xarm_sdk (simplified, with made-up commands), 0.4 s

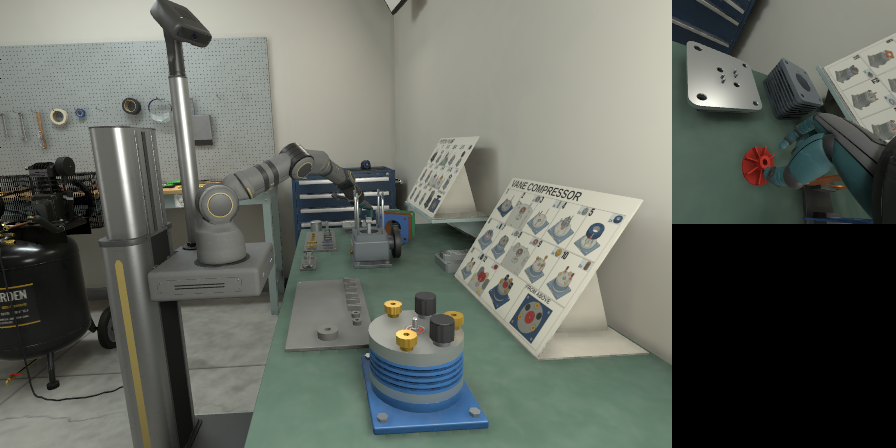R 504 455 51, 0 0 -100, 80 60 0, 19, tips 13 18 104, 13 61 105, 5 37 62. Base. Camera 360 -1057 368, 2 98 -20, 100 -3 -4
arm.set_servo_cartesian([503.6, 454.5, 50.7, 180.0, -0.2, 126.8])
arm.set_gripper_position(197)
arm.move_thumb(12.8, 17.5, 104.4)
arm.move_index(12.7, 61.0, 105.2)
arm.move_middle(5.3, 36.6, 62.4)
base.move(0.0, 0.0, 0.0)

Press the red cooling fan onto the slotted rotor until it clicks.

arm.set_servo_cartesian([504.2, 454.3, 34.4, 179.9, 0.3, 126.3])
arm.set_gripper_position(195)
arm.move_thumb(13.1, 17.8, 104.7)
arm.move_index(12.7, 61.2, 105.2)
arm.move_middle(5.3, 36.6, 62.5)
base.move(-0.1, 0.2, 0.0)
